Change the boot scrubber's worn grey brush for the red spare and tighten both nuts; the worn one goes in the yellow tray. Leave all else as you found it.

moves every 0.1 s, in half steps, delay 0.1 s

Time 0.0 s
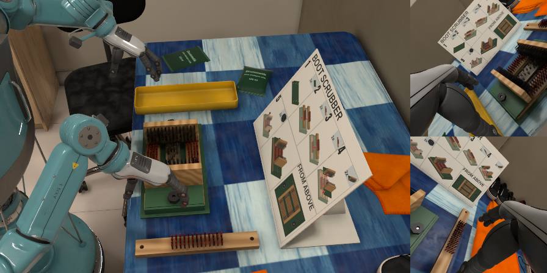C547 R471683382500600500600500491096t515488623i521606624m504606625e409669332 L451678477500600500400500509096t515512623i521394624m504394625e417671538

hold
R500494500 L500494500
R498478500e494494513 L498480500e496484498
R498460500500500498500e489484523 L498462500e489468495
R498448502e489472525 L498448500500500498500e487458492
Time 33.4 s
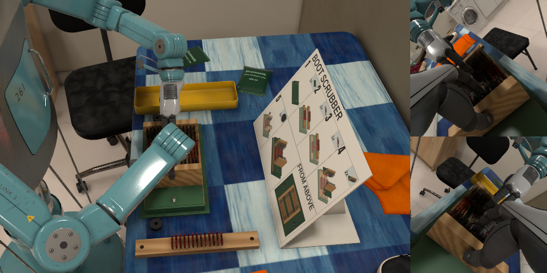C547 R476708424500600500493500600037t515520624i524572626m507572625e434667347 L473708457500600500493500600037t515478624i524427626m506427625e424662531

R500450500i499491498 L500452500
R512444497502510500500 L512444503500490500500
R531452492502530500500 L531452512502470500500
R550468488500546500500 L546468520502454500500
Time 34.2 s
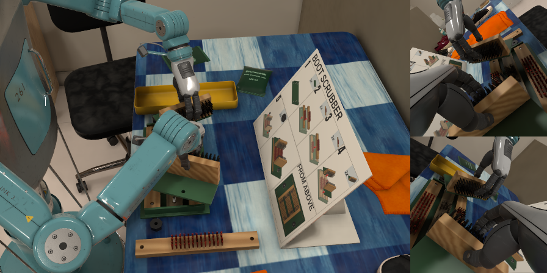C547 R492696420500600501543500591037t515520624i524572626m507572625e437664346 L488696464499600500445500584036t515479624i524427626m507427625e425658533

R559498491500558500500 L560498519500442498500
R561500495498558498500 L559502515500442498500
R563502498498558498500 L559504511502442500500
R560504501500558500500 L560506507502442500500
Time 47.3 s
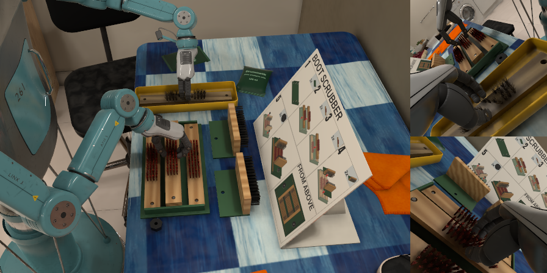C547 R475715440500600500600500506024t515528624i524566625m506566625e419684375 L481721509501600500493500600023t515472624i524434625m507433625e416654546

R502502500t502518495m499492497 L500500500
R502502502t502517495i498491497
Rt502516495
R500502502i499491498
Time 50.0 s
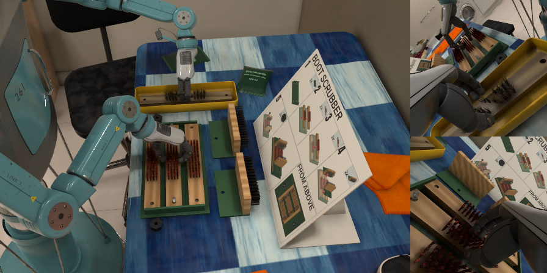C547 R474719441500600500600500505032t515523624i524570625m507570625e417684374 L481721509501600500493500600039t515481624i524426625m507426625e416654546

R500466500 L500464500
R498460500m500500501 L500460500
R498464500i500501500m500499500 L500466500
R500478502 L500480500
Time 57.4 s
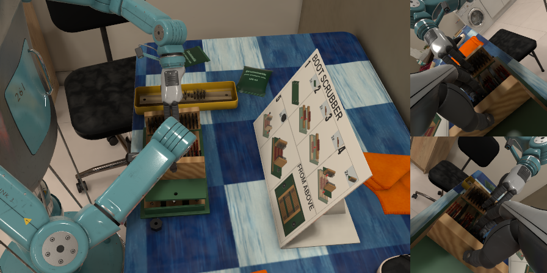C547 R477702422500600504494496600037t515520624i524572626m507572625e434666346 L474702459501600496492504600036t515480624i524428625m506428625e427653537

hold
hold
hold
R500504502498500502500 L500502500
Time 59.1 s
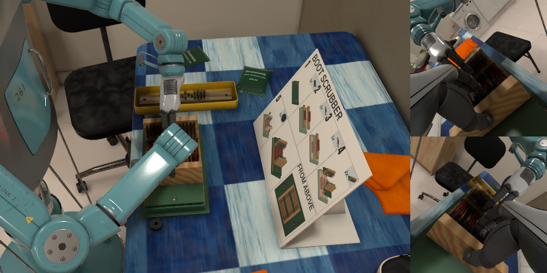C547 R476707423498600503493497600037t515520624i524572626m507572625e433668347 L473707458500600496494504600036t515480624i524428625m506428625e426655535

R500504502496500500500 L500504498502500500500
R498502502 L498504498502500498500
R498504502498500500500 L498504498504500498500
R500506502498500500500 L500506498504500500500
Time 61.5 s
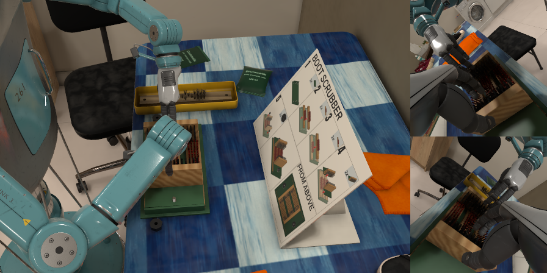C547 R475699418499600500508500600046t515517625i524577626m507577626e432666341 L472699463501600500477500597045t515483624i524424626m507423625e423651542

R490500432498556500500 L482500564500440500500
R490506432500558500500 L482504564500440500500
R490510436500556500500 L481508558500440502500
R491514444500556500500 L482514552500440502500
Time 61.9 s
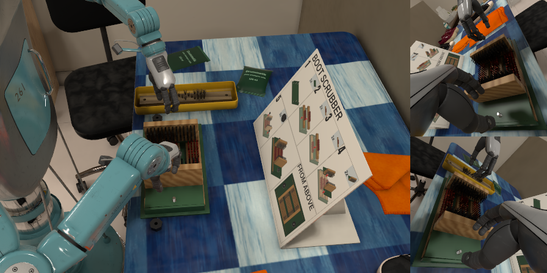C547 R473700404499600500548501588046t515517625i524577626m507577626e419666328 L468700476501600500437500578045t515483624i524424626m507423625e409650553

R487520456500558500500 L483522542500440500500
R486528466498558500500 L482528532500440500500
R485534476498556500500e447532508 L481534522500440500500
R484540484498556498500 L482540514500440500500
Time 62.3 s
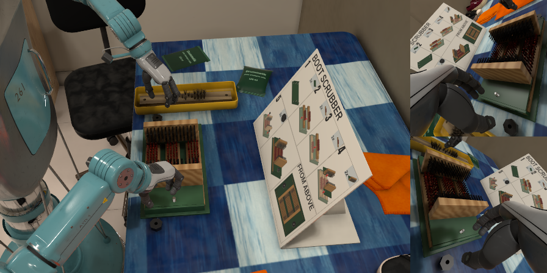C547 R470706396499600500580501560046t515517625i524577626m507577626e408670326 L464706484500600500410500544045t515483624i524424626m507423625e400654555

R483542488498556498500 L485542510500440500500e481544478
R485542490500556500500 L485542510500440500500e485546472
R487536490500548500500 L485536508500450500500
R489528493498534500500 L487528507502462500500
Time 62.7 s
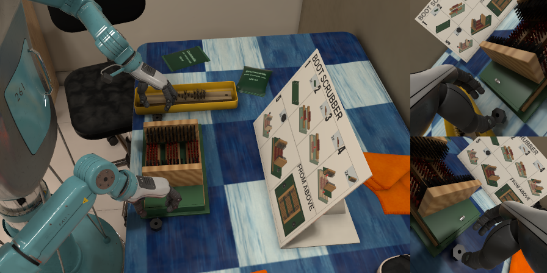C547 R467714394500600501597500525046t515517625i524577626m507577626e397678332 L461714486500600499400500503045t515483624i524424626m507423625e396663550

R492516497498520500500 L494516503502476500500
hold
R500502500500502500500 L500502500
hold
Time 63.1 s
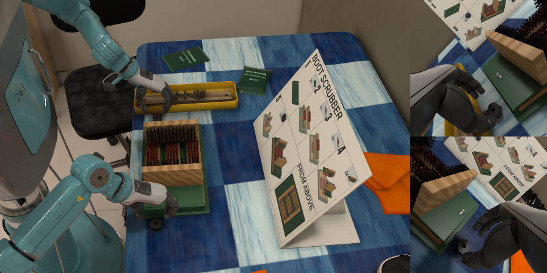C547 R466716393500600500599500516046t515517625i524577626m507577626e395680335 L460716486500600500400500493045t515483624i524424626m507423625e396666547

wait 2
R500526500500508500500t500501500i500499500m500499500 L502524500500504500500t500498500i500502500m500502500
R500548502500516500500t500505499i500496499m500497499 L502548500500506500500t500495500i500503500
R498552502498512500500t500502500i500498500m500498500 L500552500t500498500i500501500
R500542500t500505499i500497499m500497499 L500542500
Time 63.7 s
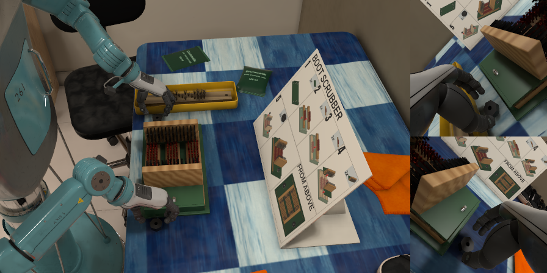C547 R466723394500600500600500509041t515519624i524575625m507575625e392682338 L460723487500600500400500495040t515481624i524426626m507425625e394667546

R500526498t500499500i500501500m499500500 L500524500
Ri500501500
Ri500501500m500501500 L500500500
hold
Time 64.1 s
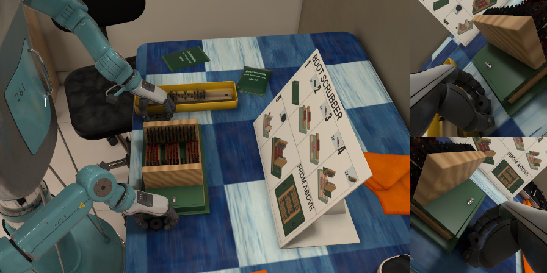C547 R466727393500600499600500508041t515519624i524575625m506575625e391683339 L460727487500600500400500495041t515481624i524425626m507425625e394668546

Rt500502500i500498500m500498500 Lt500497500i500503500m500503500
Rt500505500i500496500m500496500 Lt500495500i500505500m500505500
Ri500496500m500496500 Li500506500m500505500
Rt500504500i500496500m500496500 Lt500495500i500506500m500505500
Rt500503500i500496500m500496500 Lt500496500i500506500m500505500
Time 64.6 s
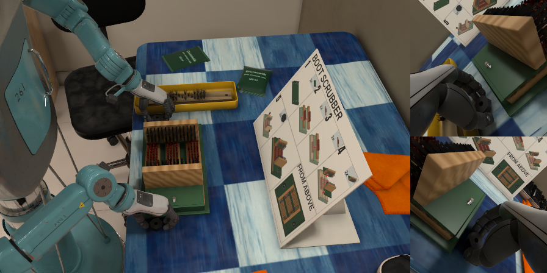C547 R466727393500600499600500508032t515524624i524570625m506571625e391683338 L460727487500600500400500495030t515476625i524432626m507431625e394668546

Rt500503500i500496500m500496500 Lt500495500i500506500m500505500
Rt500503500i500496500m500496500 Lt500495500i500506500m500505500
Rt500503500i500496500m500496500 Lt500499500i500501500m500505500
Rt500504500i500496500m500496500 Lt500498499i500502499m500501500
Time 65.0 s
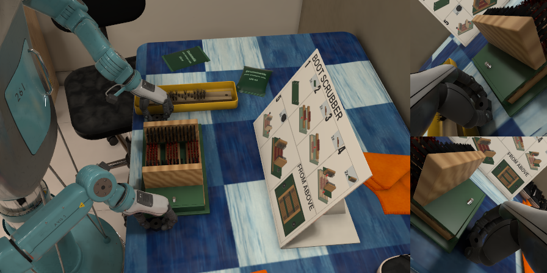C547 R466727393500600499600500508024t516527624i524566625m506566625e391683338 L460727487500600500400500495023t515474625i524436626m507436626e394668546

Rt499499500i500498500m500496500 Lt501493498i499504499m500501499
Rt500503500i500499500m500499500 Lt501489497i499506498m500503498
Rt500507498i499498499m500499499 Lt501491498i499505499m500503499
R500498500t501512497i499497499m500498498 L500498500
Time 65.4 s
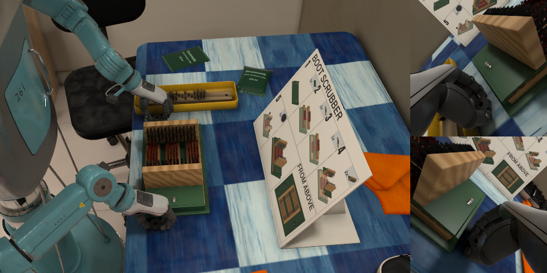C547 R466727393500600499600500508023t515527624i524565625m506565625e391683338 L460727487500600500400500495021t515472624i524437626m507436625e394668546

R500486500t501510497m500496498 L500486500
R502470502t501509498i499494499m500494499 L500470500
R503448504 L502448496m499503498
R509434509502498500500m500494498 L511434491t501491498e526484505
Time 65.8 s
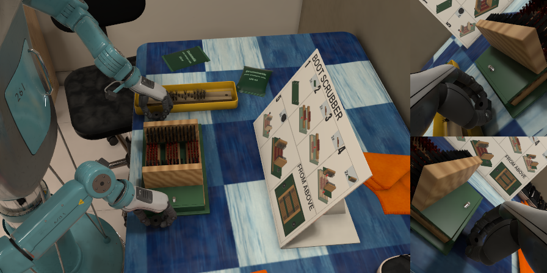C547 R467721394500600499600500508021t516528624i524564625m506564626e393682338 L460721486500600500400500495021t515472624i524437626m507436625e395667547

R527448527500494500500t500510498m500495498 L531448476500498500500
R545472546500488500500 L549472460500496502500i499506498m500503499
R549490548500488502500 L549490458500496502500
R538496537500492500500 L540496467500496500500t501490498
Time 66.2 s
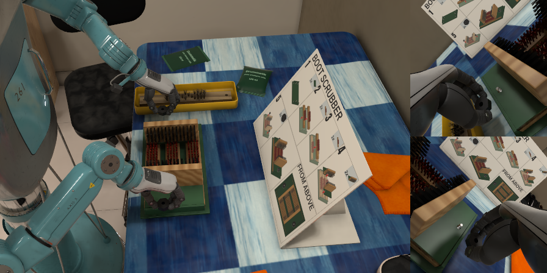C547 R475713401500600500599500515021t515528624i523564625m506564625e403683345 L469713479500600500400500493021t515472624i524437626m506436625e404669540

R520498521500496500500 L520498482
hold
Lm500504499
L500500500
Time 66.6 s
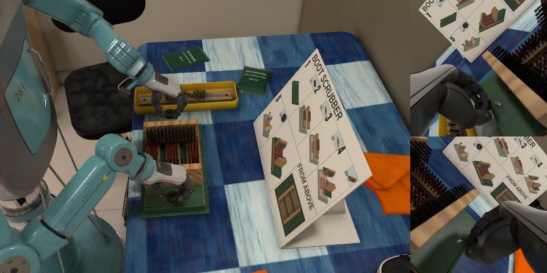C547 R477713404500600499599500517021t515528624i523564625m506564625e406683347 L471713477500600500400500492021t515472624i524437626m506436625e407670537

R500502502 L500502496
R500506516 L506504485t501489497
R499510526 L507508473
R500512520 L507514479
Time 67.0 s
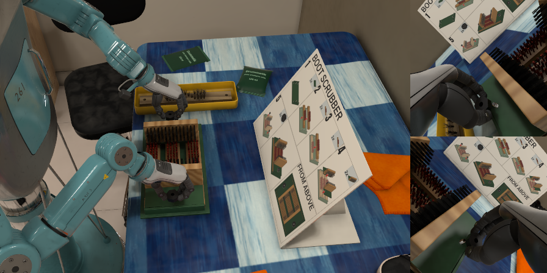C547 R477714407500600500599500516021t515528624i523564625m506564625e407684349 L472714474500600500400500492021t515472624i524437626m506436625e408671534

R499516508 L503516490
R500514502 L500514498
R500510500 L500512500
R500508500
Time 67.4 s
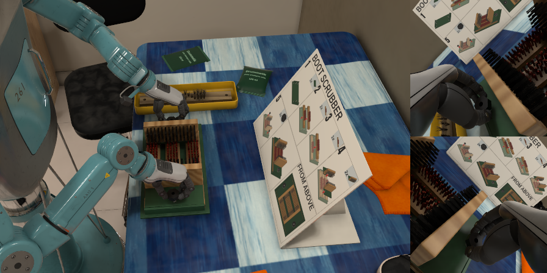C547 R477717408500600500599500516021t515528624i523564626m506564625e406685350 L472717473500600500400500492021t515472624i524437626m506436625e408672533

hold
hold
hold
R500502500500532500500e495510528 L500502500500516500500
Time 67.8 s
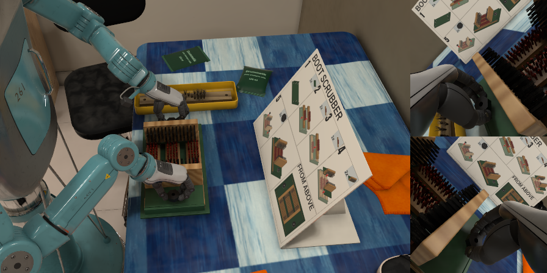C547 R477717408500600500599500516021t515528624i523564626m506564625e406685350 L472717473500600500400500492021t515472624i524437626m506436625e408673533

R500504500500564500500 L500504500500530500500
R500504502500576500500 L500504502500536500500
R500504502500572500500 L500504502500536500500
R498502500500548500500 L500502500500522500500
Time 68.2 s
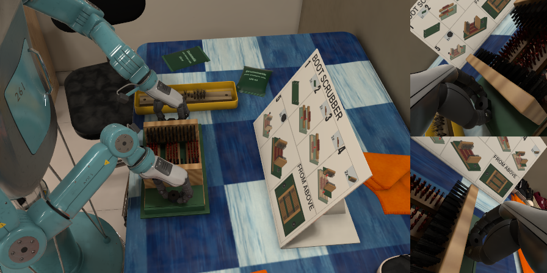C547 R477718408500600500595500468021t514528624i523564626m507564625e404689365 L472718473500600500401500516021t515472624i524437625m506436625e407669538

Rt503510498i500496499 L500502500500508500500
hold
hold
Rt501507498i499496499m499496498 Lt500492498i499505499m500503499
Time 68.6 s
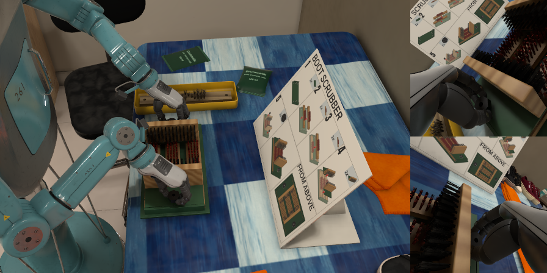C547 R477718408500600500592500460022t515528625i524565626m506565626e404689368 L472718473500600500402500520022t515473625i524436626m506436625e407668539

Rt500502500i500499500m500498500 Lt500497500i500502500m500501500
Rt500499500i500501500m500501500 Lt500501500i500499500m500499500
Rt500499500i500501500 Lt500501500i500499500
Rt500498500i500502500m500502500 Lt500502500i500498500m500498500
Rt500497500i500502500m500502500 Lt500502500i500497500m500497500
Rt500495500i500506500m500506500 Lt500505500i500493500m500494500
Rt500494500i499507500m500506500 Lt500505500i500493500m500493500
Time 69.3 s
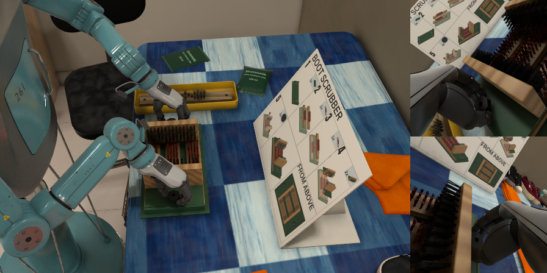C547 R477718408500600500592500460030t515524625i524569626m506569626e403689368 L472718473500600500402500520029t515476624i524432626m506432625e407668539

Ri499505500
hold
hold
hold
R500498500 L500496500
